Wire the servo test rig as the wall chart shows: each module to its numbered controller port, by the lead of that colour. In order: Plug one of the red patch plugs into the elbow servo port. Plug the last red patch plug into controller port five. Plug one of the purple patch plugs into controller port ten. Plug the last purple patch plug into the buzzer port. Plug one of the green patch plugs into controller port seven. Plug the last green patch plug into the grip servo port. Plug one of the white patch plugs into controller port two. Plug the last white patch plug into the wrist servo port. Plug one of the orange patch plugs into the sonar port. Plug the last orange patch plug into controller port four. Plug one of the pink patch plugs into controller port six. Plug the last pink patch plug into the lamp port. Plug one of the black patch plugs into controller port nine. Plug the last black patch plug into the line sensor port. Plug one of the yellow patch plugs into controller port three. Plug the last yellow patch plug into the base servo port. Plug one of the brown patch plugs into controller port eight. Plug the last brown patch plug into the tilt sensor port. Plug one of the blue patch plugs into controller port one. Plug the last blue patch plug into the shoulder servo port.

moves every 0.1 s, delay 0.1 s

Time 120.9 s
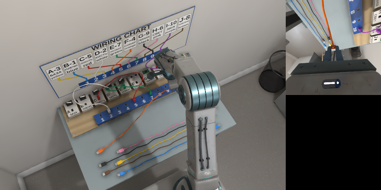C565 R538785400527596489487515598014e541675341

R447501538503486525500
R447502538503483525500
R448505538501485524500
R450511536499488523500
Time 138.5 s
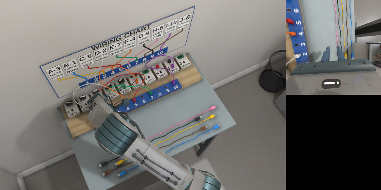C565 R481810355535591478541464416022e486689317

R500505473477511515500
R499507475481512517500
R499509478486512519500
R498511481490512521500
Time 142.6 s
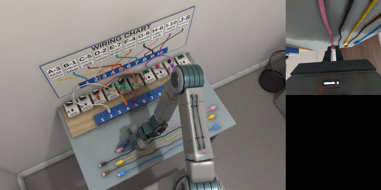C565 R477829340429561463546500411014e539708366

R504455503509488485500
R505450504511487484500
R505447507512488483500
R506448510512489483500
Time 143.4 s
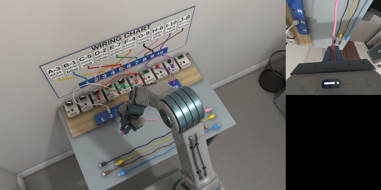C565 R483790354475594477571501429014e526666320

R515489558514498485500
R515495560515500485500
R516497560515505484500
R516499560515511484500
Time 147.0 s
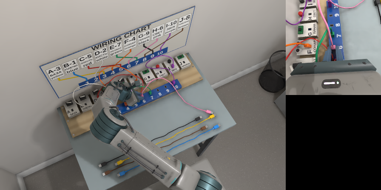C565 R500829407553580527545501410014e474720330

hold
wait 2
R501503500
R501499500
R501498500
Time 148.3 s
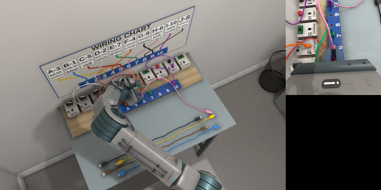C565 R500829407552581526545500411014e475719330

R500500500500500500508
hold
hold
R499497499
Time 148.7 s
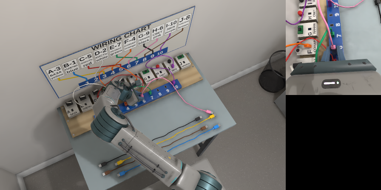C565 R500829407552581526545500411022e475719330

R495490496500500499500
R490482493
R484473489
R482463487497497500500
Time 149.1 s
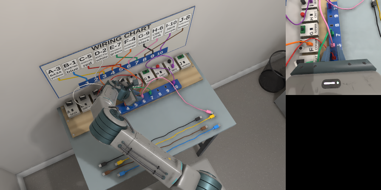C565 R496822405553581526545500411022e474714326

R484451487489489499500
R494444489480482499500
R513445493475478498500
R533455495473477498500
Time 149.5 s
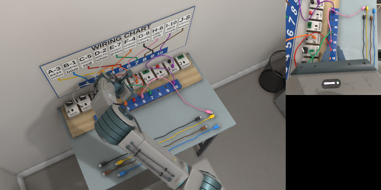C565 R494799400549585518564479426022e486694324

R551473494472476498500
R562488493472475498500
R567496493472475498500
R567498493472476498500
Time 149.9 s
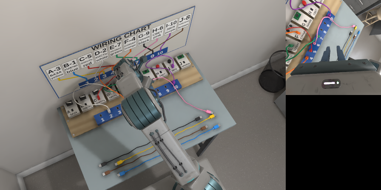C565 R518792397548588500583454468022e505683332

R567499493473476498500
R567499493473476498500
R567499493473475498500
R567501494473475498500
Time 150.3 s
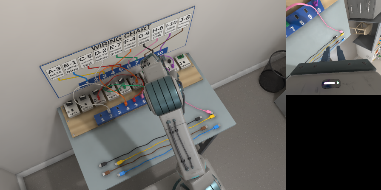C565 R547791394554583484584449519022e520682340

R566507494473475498500
R562517494473476498500
R555530496473475498500
R546542497473475498500
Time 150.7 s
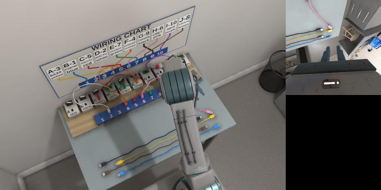C565 R574799392564573474567465565022e529688351

R535552498473475497500
R525554499475476498500
R515550500478479498500
R508540500484484499500
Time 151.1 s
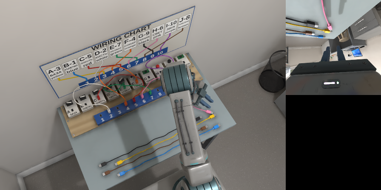C565 R586820391575560472539493592022e529709365

R503530500492491499500
R500519500
R499509500500500500500
hold
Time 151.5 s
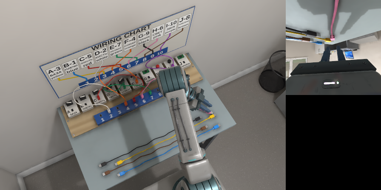C565 R587830391578557474532500595022e528717369

hold
R500500500
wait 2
R500510500
R501519500
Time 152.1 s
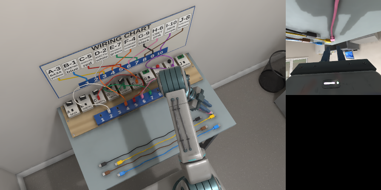C565 R587831391577558474532500595022e528719369

R501520500
R500515500
R500508499
hold
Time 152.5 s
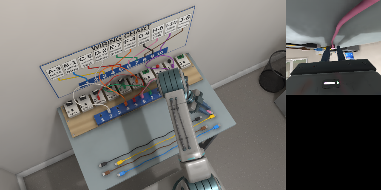C565 R587838391577557473532500595022e528725371

R500500500
hold
R500500500500500500478
hold
hold
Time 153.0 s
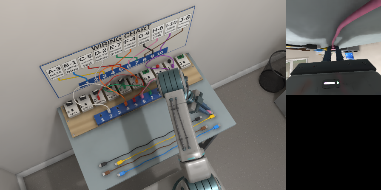C565 R587838391577557474532500595014e528725371

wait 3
R500488500
R499476500500500501500
R498464501498498506500
R497457501495495511500
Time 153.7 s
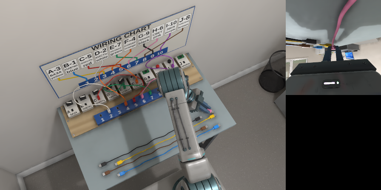C565 R587831391577559474532501595014e529715368

R496450502494494515500
R495446503493494518500
R493443505493494519500
R490444507493494519500
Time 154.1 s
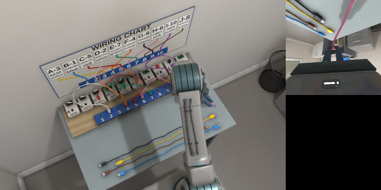C565 R585809392564573475521516597014e543691356

R483448514494495519500
R475455522494495519500
R466468532495495520500
R459481539496495521500
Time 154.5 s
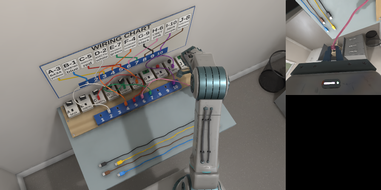C565 R576788400543586473506528596014e552681348

R455493544499495522500
R453501546502495524500
R452503546505495525500
R452504546507495526500
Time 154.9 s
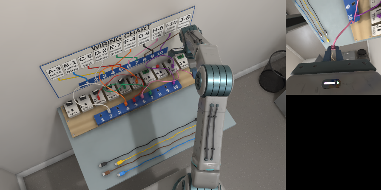C565 R557784418515596475489527596014e557690356

R452506546507494526500
R453511545506493526500
R459524540503493524500
R466538532500493522500
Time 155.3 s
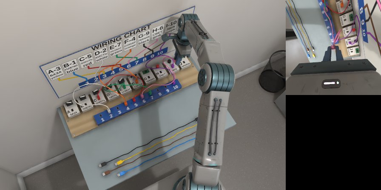C565 R537787437481597483472511595014e561706366

R476550521499492522500
R486557512499493521500
R493555505499494519500
R495548502500495515500
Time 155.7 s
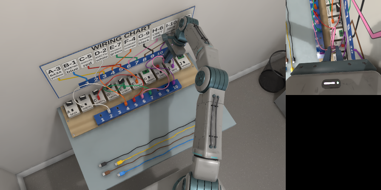C565 R529807445455586478459502591014e565734375

R497537501500497509500
R498526500
R499514499
hold
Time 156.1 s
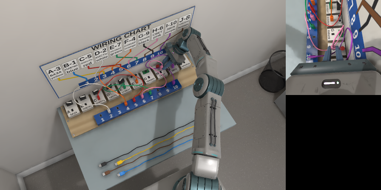C565 R528821446446581476455497589014e565746376

hold
R500500500
hold
hold
hold
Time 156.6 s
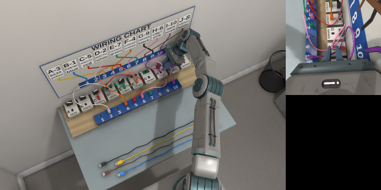C565 R528822445446581476455497589014e565746376

hold
R500503501
R500506501501501500500
R500507501
R500505500
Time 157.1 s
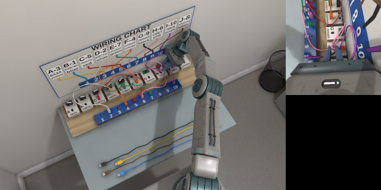C565 R528824446446581477456497590014e565747376

R499506500
R500506500
R500505500
R500504500
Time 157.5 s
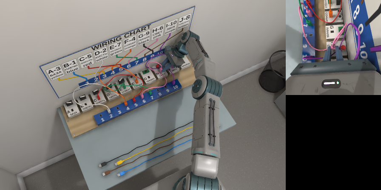C565 R528826446446581477456497590014e565749377

hold
hold
hold
R500506500
R500510500
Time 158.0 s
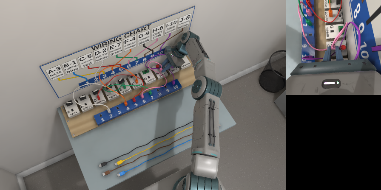C565 R528827446446581477456496590014e565750377

R500513500
R499514500
R499514500
hold
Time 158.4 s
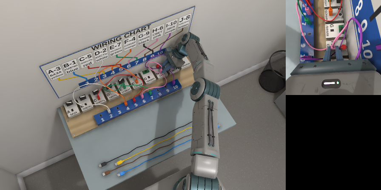C565 R528829446445580477456496590014e564753377

hold
R500504500
R500499500
R500498500
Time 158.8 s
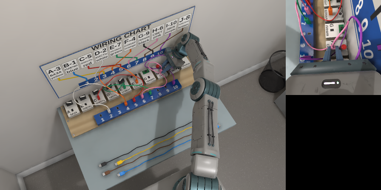C565 R528829446446581477456497590014e564752377

hold
hold
R500498500500500500510
R500498500500500500508
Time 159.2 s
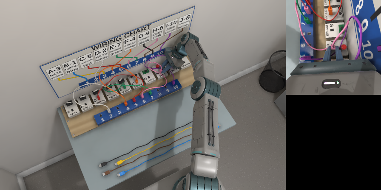C565 R528829446447581477456497590015e564751377

hold
hold
R502497500
R506491502
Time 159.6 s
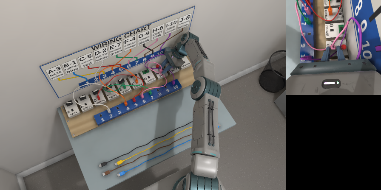C565 R528828446447581477456497590022e564751377

R513482503
R520473504
R524462504502500496500
R523451503506500489500
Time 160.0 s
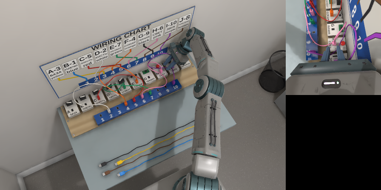C565 R535817448448583478456497590022e568744376

R519445497508500483500
R517448486510500480500
R518459471508499477500
R523475454503499474500
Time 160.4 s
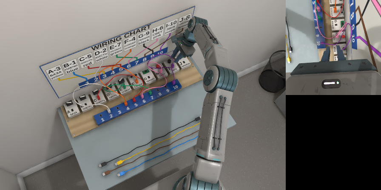C565 R543796442474596489455498589022e568708366

R526488442498498471500
R529496437493496468500
R529498436492495468500
R528499438496494471500
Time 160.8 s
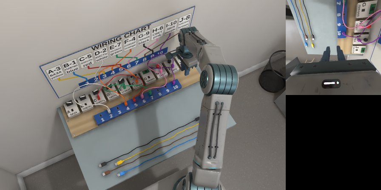C565 R555792416518597484455523587022e556687353

R527502440503493474500
R526508442510493477500
R523517450514493481500
R518527462516494484500e467497490
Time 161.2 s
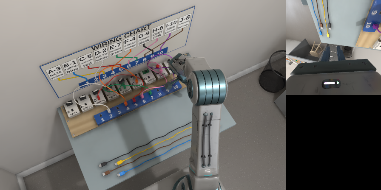C565 R566796392550587499456527586022e543675340

R514534471516495486500
R509538480516496487500
R506537487516497489500e436539518
R505537492516498489500e438549520
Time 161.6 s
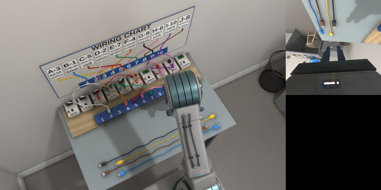C565 R571811383564574521455514588022e522684344

R505537495516498489500
R504538498517498489500
R501532500513499493500
R500524501
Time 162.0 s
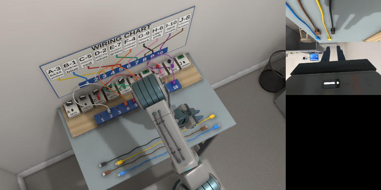C565 R572826382573558537454501589022e505708354

R501513500
R500506500
hold
hold
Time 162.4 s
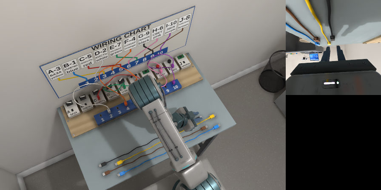C565 R572830382573557538454500589022e504712355

hold
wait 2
R500509500
R500518500
R500520500
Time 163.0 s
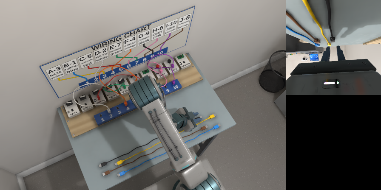C565 R572833382573557537454500589022e504716357

R500515500
R501508500
hold
hold
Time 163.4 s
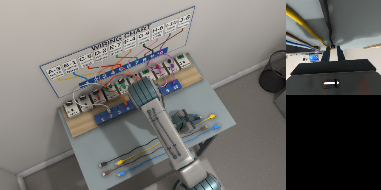C565 R572838382573557538454500589022e503720359

hold
R500500500500501500478
hold
hold
hold
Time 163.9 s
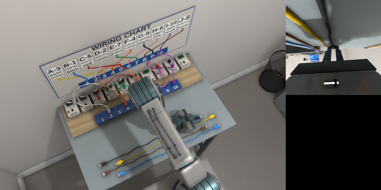C565 R572838382573557537455500589014e503720359

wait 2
R500489500
R500478500499500501500
R499467499495505506500
R498461497490511511500
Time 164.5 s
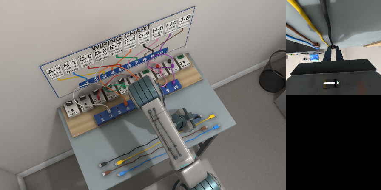C565 R572831382573559536455501590014e506709355

R496457499488514515500e551430478
R494455501487514516500e571433478
R492451505488514518500e577441474
R490449507489514519500
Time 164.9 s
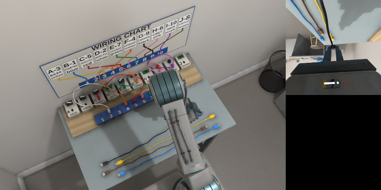C565 R570812382563577511473509596014e532681345

R484451514490513520500
R478456522492511521500
R472466533493509522500
R468476540495507522500
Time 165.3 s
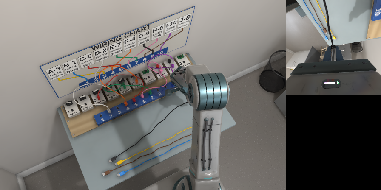C565 R563792389538592491486515598014e550672337

R465487546496504523500
R463493548498501524500
R463500549500493525500
R463506549503485527500
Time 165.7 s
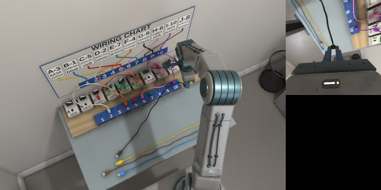C565 R548786408505599485484515597014e559680346

R467519542502484527500
R474534532500487526500
R482546518497491524500
R489552506494495523500
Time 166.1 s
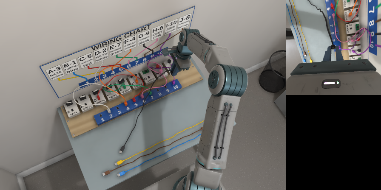C565 R536796424472595484460504592014e571700360

R494551500493497521500
R496546498494498517500
R497535498497498511500
R498525499
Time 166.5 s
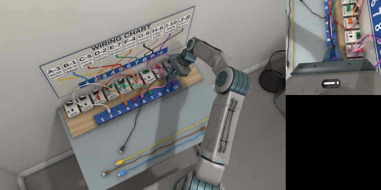C565 R534817424449582474455500589014e581721368

R500514500
hold
hold
R500500499
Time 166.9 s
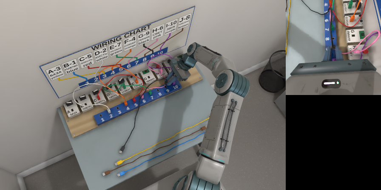C565 R533822424447581474454499589014e581724369

hold
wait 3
R503498498499501500500
R506496495500501499500
R508496494500501499500
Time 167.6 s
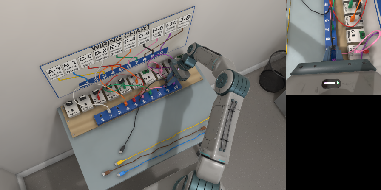C565 R534821424448581474455500589014e582723368

R506497494500501499500
R504505496
R501512498
R500513500
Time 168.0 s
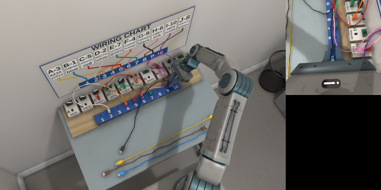C565 R536822421448582475456500590014e583722367

R500509500
R500504500
hold
R500500500
